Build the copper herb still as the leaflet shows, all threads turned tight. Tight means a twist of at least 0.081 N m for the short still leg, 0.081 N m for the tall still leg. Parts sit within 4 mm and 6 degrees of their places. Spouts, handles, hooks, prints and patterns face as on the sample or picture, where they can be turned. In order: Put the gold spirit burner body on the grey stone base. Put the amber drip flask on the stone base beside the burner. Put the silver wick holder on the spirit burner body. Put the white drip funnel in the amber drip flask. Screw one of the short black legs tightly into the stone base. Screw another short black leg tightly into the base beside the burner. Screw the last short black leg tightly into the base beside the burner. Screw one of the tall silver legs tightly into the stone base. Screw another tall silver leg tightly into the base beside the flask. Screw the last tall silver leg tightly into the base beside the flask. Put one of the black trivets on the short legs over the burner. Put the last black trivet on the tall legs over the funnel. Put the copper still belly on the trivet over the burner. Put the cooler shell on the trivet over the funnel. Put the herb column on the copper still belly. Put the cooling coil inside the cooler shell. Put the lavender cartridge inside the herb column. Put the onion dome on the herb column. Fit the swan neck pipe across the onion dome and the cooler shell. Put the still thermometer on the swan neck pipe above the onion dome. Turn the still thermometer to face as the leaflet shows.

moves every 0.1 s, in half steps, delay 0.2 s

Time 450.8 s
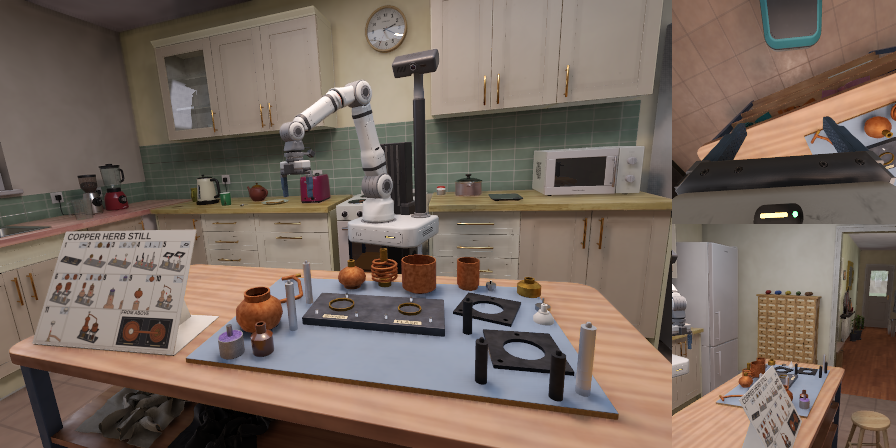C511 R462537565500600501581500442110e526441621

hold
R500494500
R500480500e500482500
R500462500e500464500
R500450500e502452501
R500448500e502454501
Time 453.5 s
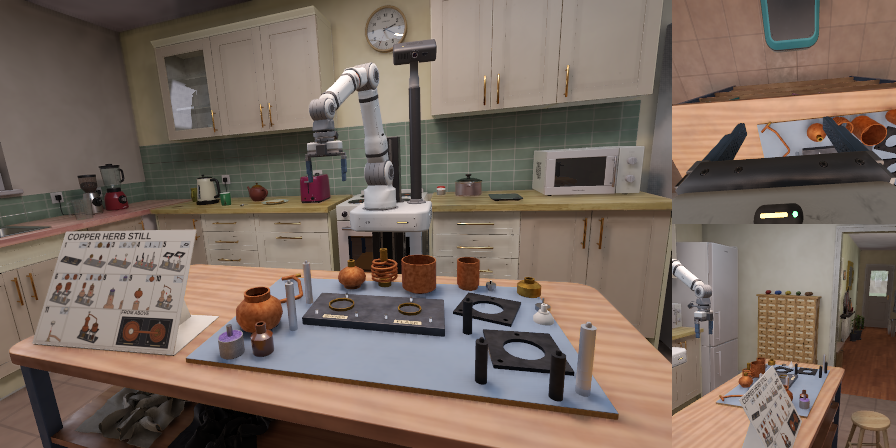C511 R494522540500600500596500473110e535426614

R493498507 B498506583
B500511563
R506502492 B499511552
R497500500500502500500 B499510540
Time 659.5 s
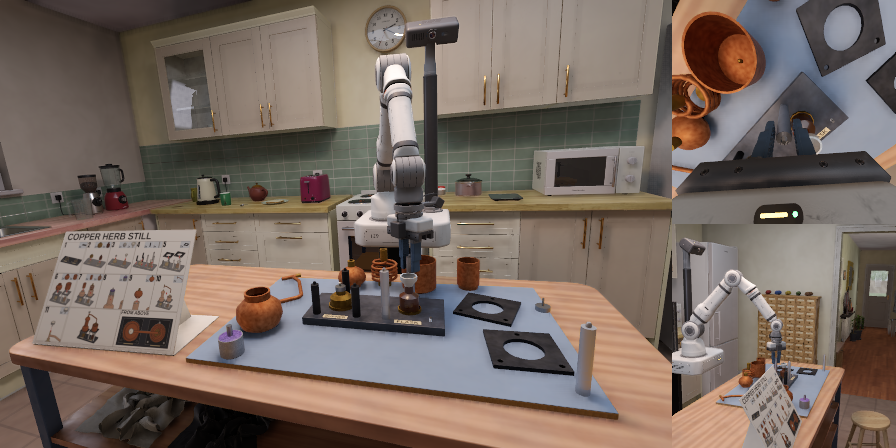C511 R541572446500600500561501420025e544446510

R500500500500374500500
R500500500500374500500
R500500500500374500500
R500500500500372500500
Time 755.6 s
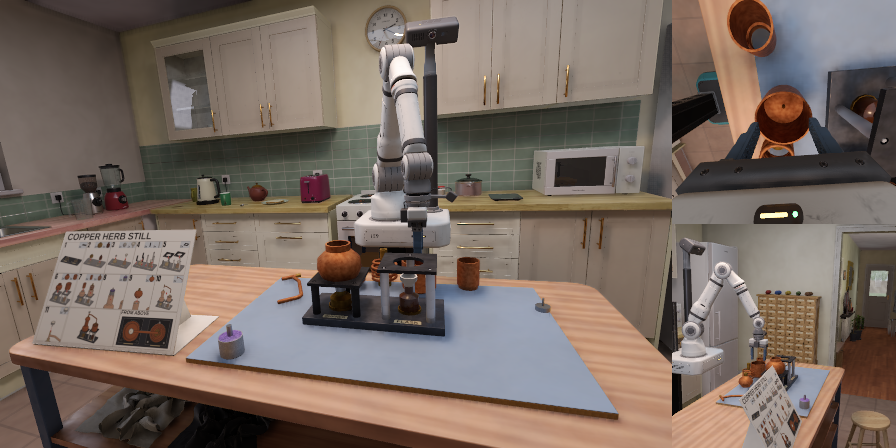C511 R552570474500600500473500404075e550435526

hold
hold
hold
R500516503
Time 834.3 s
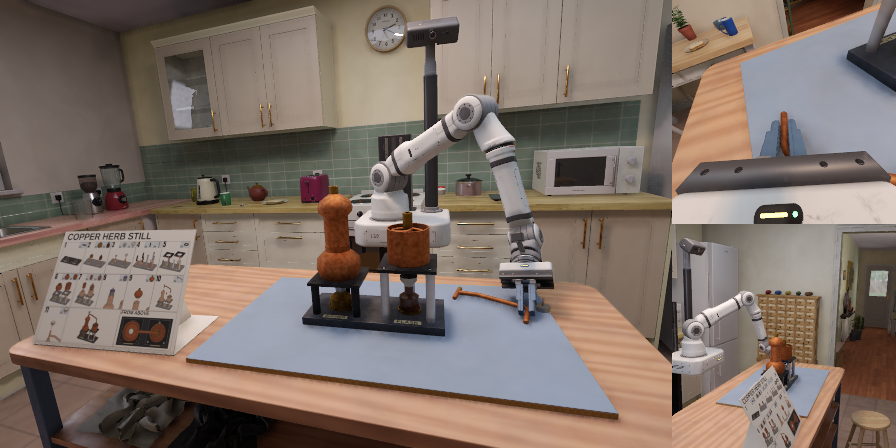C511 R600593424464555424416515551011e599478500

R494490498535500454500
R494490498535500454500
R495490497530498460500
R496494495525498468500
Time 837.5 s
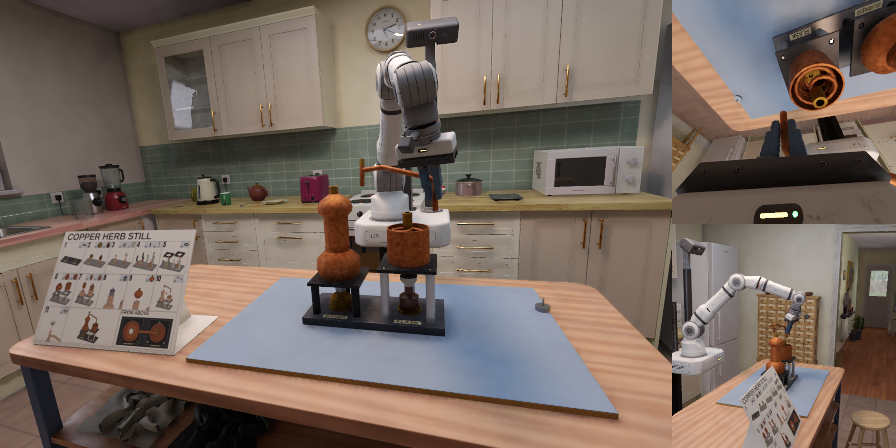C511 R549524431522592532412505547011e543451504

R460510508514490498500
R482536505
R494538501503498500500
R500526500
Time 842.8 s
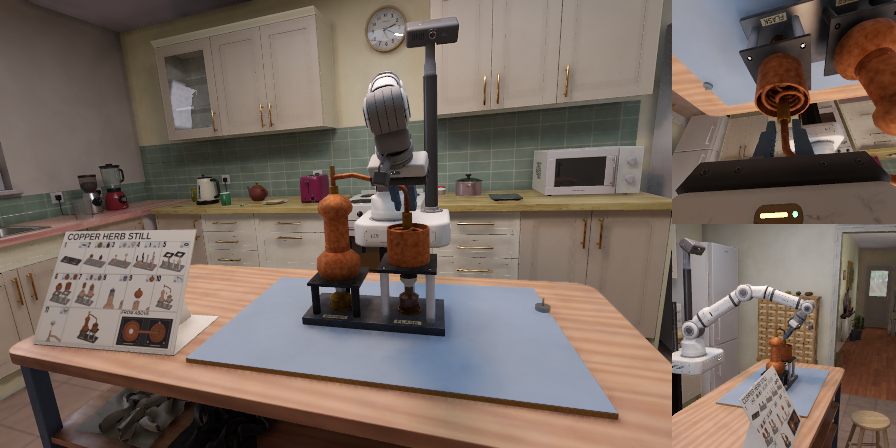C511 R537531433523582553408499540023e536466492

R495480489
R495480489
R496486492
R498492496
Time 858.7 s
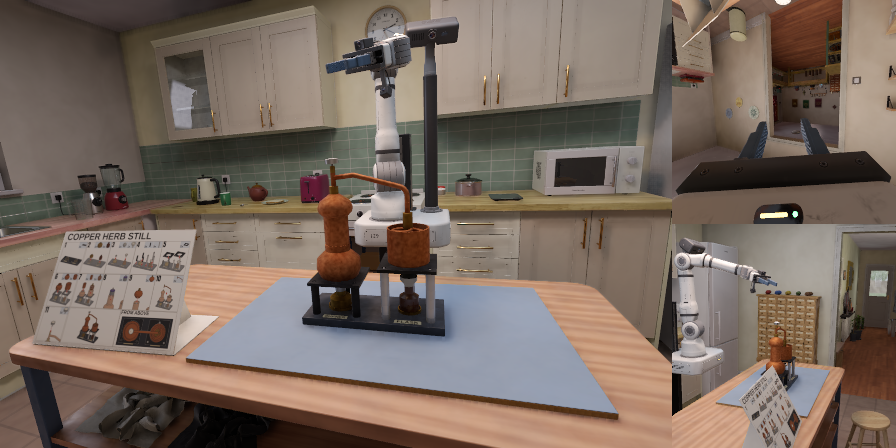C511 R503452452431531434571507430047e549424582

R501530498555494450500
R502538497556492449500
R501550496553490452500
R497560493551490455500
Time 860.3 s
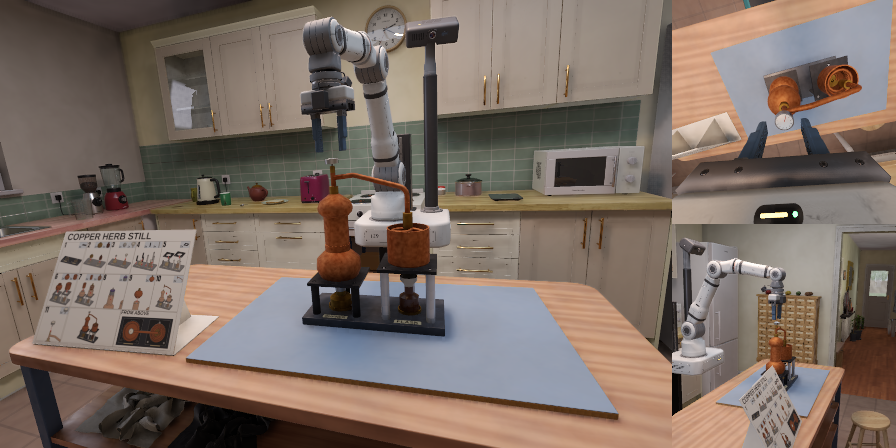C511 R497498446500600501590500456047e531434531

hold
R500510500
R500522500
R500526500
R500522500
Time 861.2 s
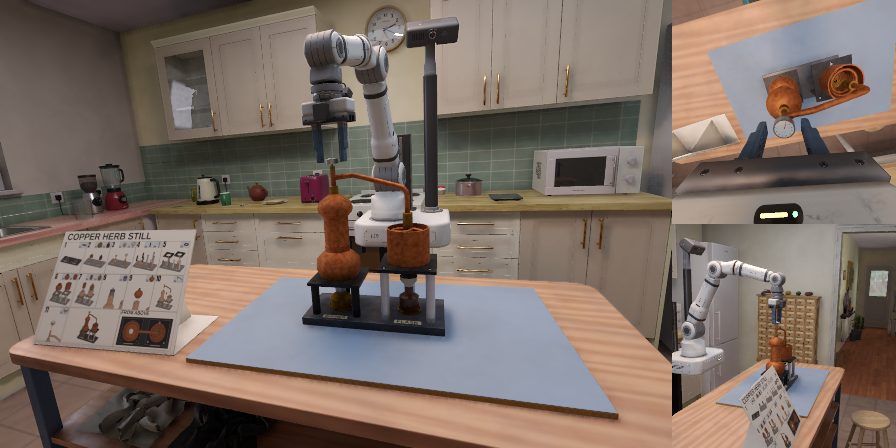C511 R497504446500600501590500456047e531434531

hold
R500500500500500500481
hold
hold
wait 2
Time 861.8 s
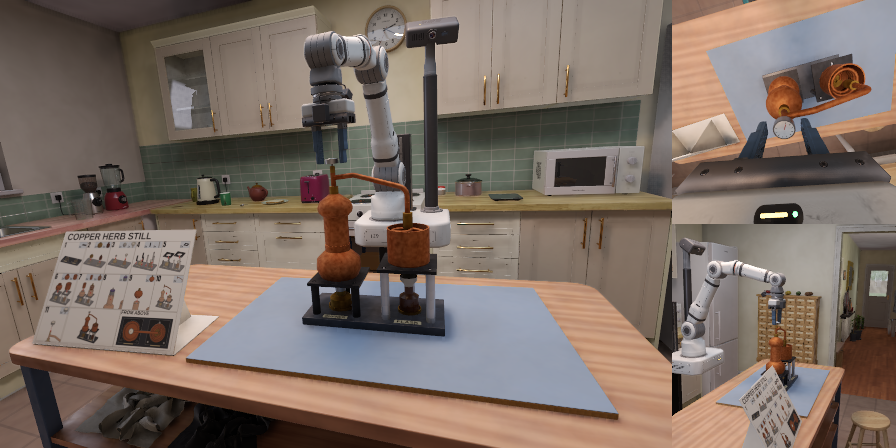C511 R497505445500600501590500456043e531434531

hold
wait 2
R502500501500456500500
R502500501500412500500
R500500500500390500500
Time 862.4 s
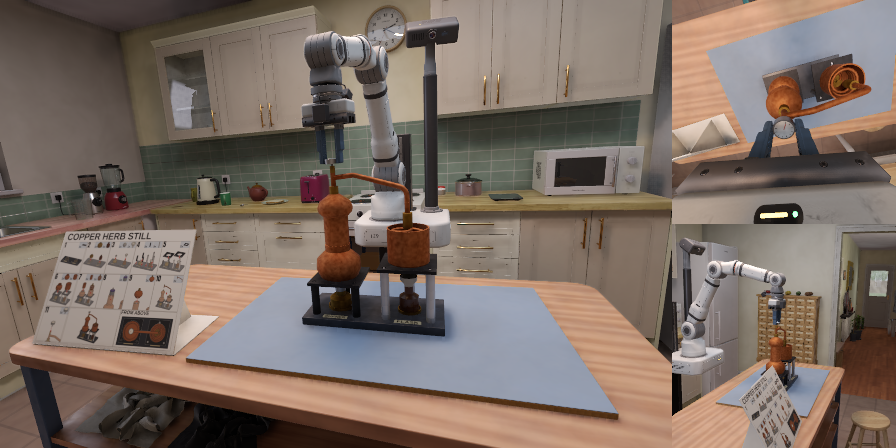C511 R497505445500600501590500456030e531434531

R500500500500388500500
R500498500500386500500
R499498502500386500500
R499498502500386500500
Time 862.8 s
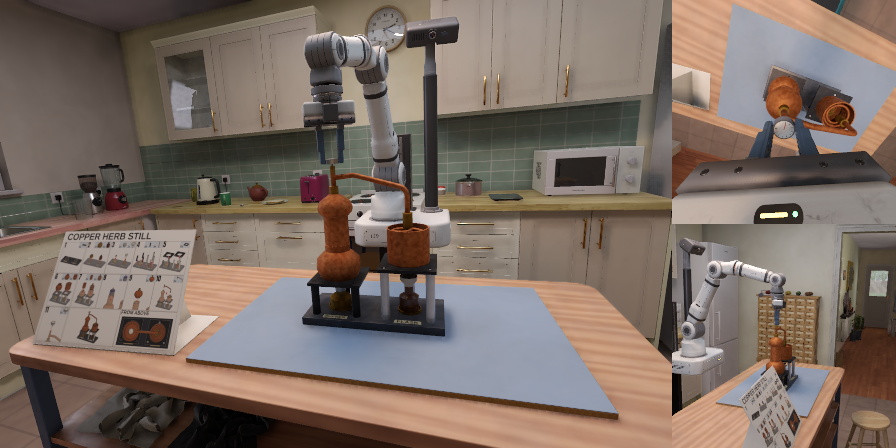C511 R497505445500600501597500524030e531434531

R500500500500388500500
R500500500500388500500
R500500500500388500500
R500500500500386500500
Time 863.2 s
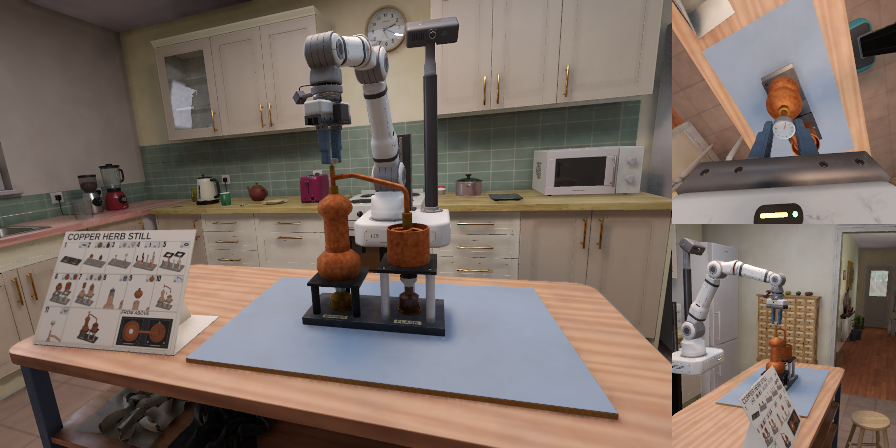C511 R497505445500600501550499586030e531434531

R500500500498386499500
R500500500498388499500
R500500500500396500500
R500498500500432500500
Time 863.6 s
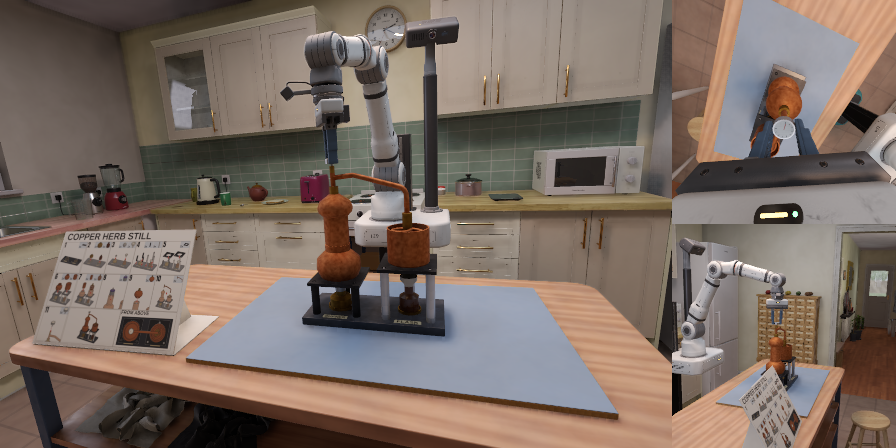C511 R497505445500600501473499596030e531434531

R500498500500472500500
hold
hold
R500500500500500500518
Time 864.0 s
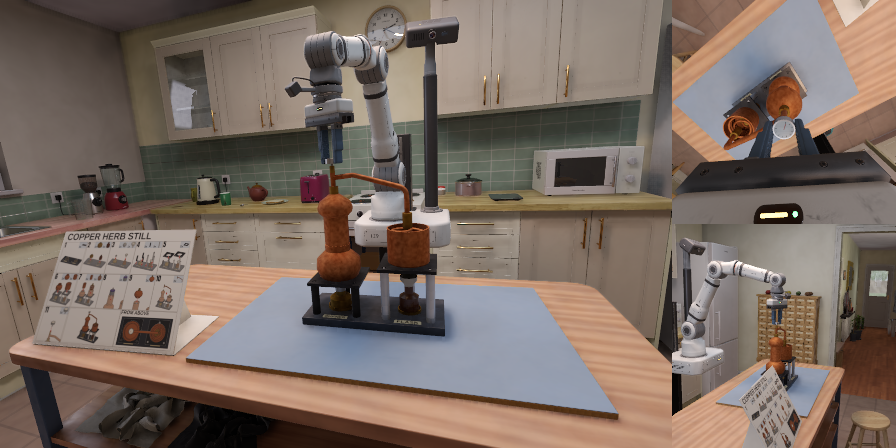C511 R497505445500600501430499571030e531434531

hold
hold
hold
hold
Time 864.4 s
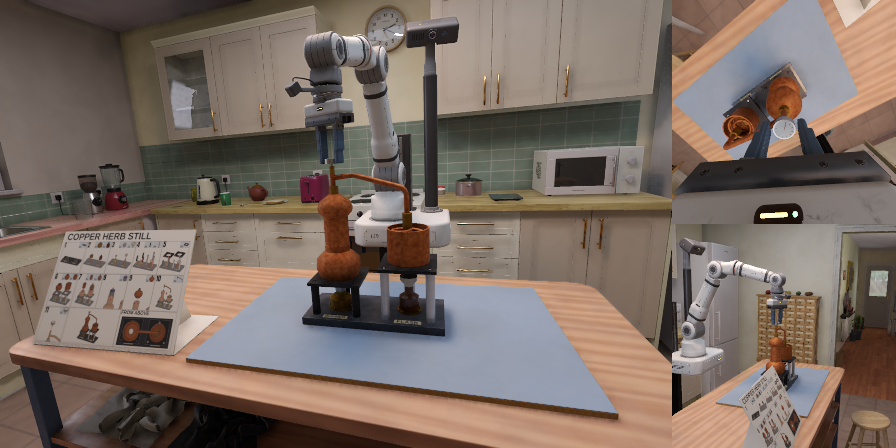C511 R497505445500600501430499571043e531434531

hold
R500498500
R502486501
R502474501
R499468502
R499472502
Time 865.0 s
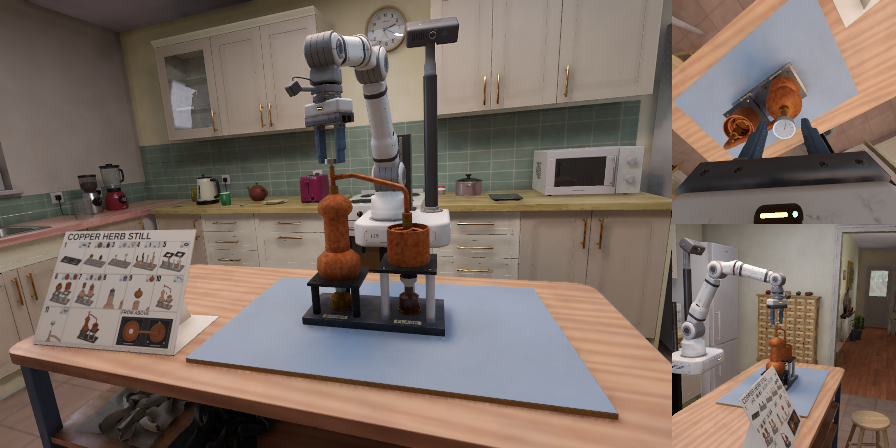C511 R497504445500600501430499571048e531434531

R500482500
hold
hold
hold
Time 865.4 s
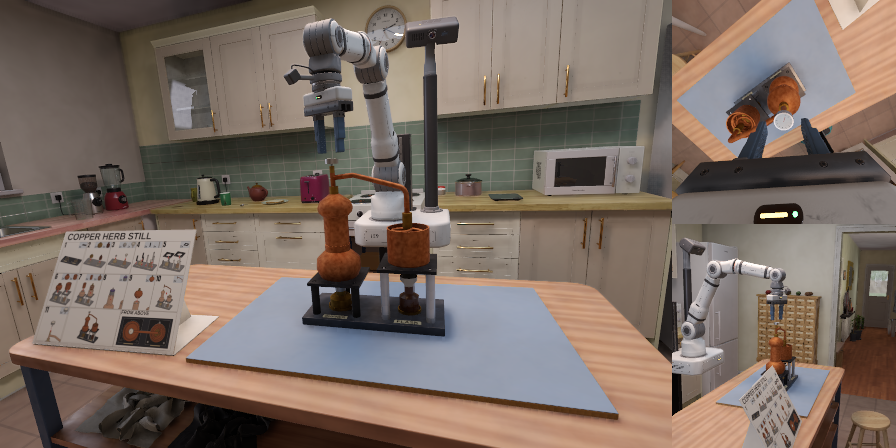C511 R497499445500600501430499571048e531434531

hold
R506496516
R513488536
R523480558
R528476571
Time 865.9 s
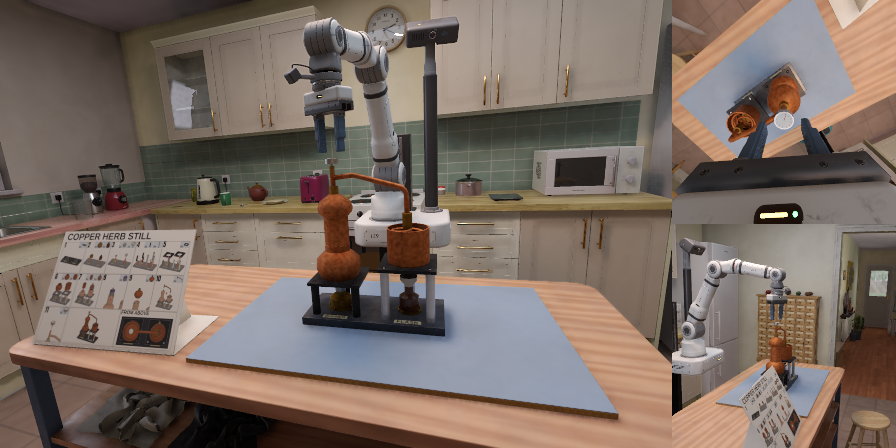C511 R498498446500600501430499571048e532434532

R530476575
R528476571
R523480558500500500500
R516486540
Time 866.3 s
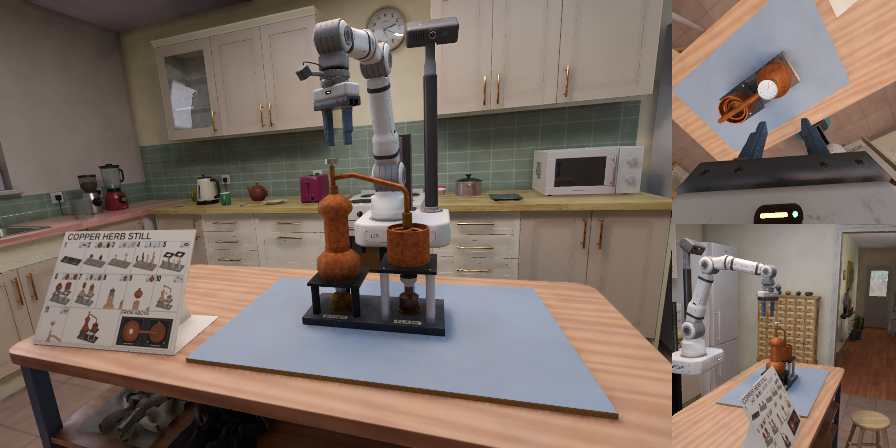C511 R503494460500600501430499571048e537428545

R508492520
hold
R500500500
hold
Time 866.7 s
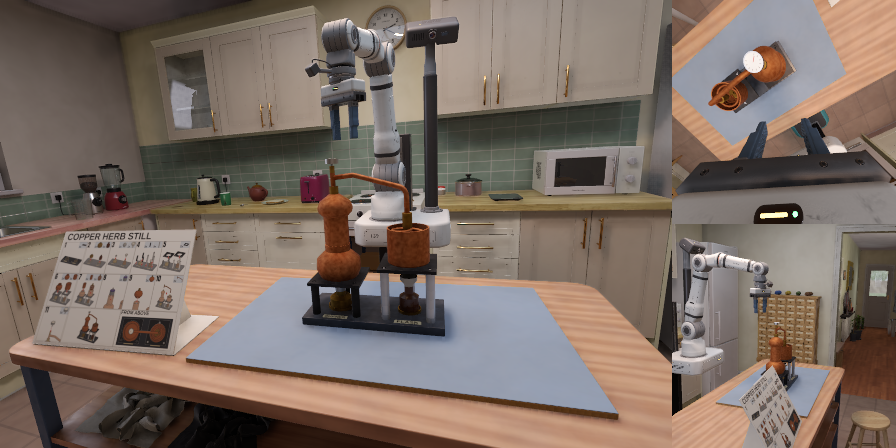C511 R507491469500600500430500571048e541425554

hold
hold
hold
hold
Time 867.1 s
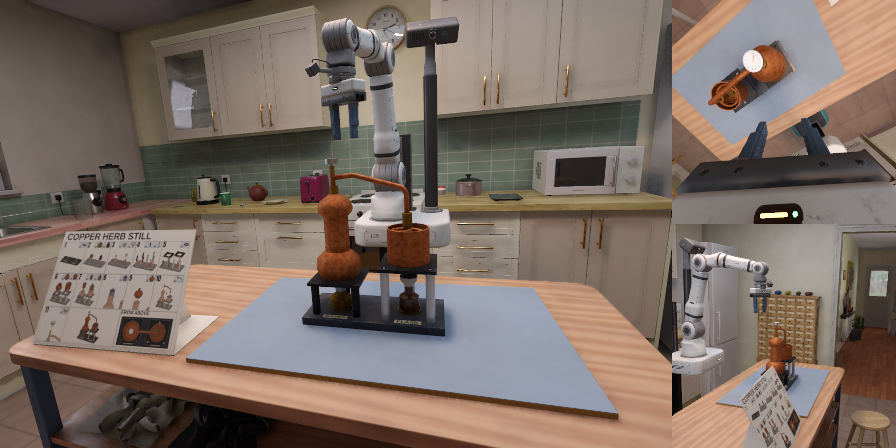C511 R507491469500600500430499571048e541425554

hold
hold
hold
hold
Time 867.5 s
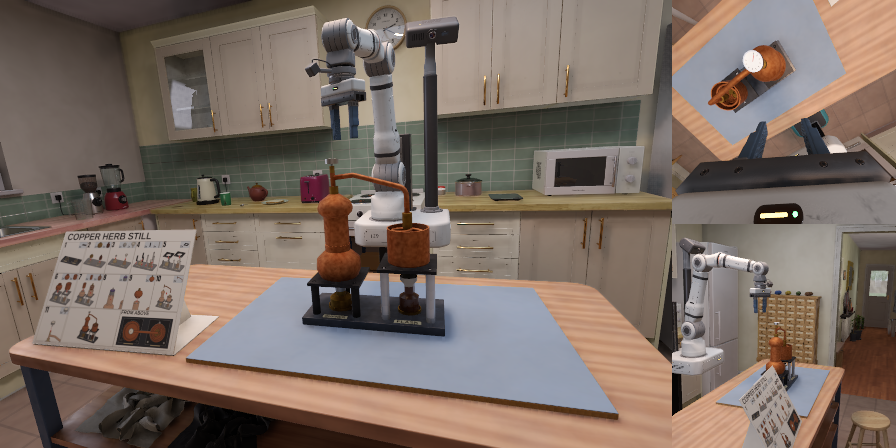C511 R507491469500600501430499571048e541425554

hold
hold
hold
hold
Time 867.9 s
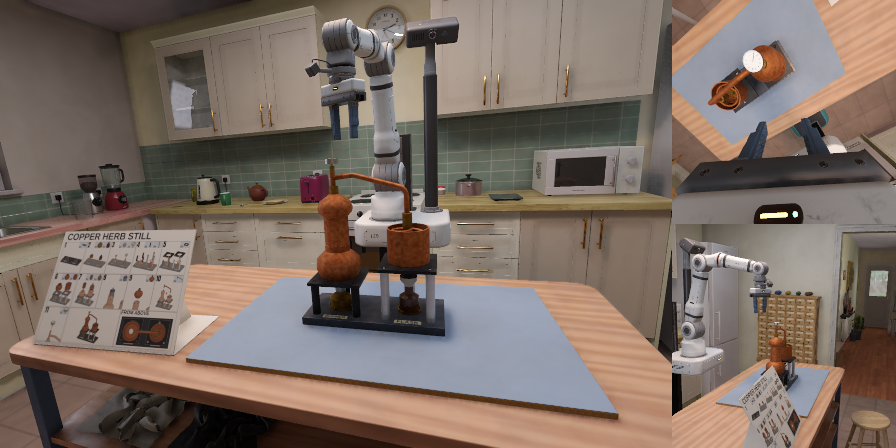C511 R507491469500600501430499571048e541425554

done
